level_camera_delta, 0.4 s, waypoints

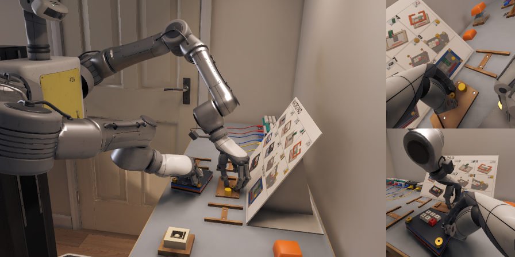R -3 436 866, 25 80 54, 97 -24 -10, 6, tips 17 39 134, 26 61 135, 7 62 135, -11 44 71. L 132 458 881, 0 100 0, -84 0 55, 19, tips 16 -33 134, 26 -68 135, 7 -68 135, -11 -43 71. Base. Camera 481, 1 30 95, 100 -2 0

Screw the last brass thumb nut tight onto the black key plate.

R500516500500501502522t496479503i500500500m499502502r500500500 L501501500500500500489t501495500i500506500m500507500r500500500 B500500500
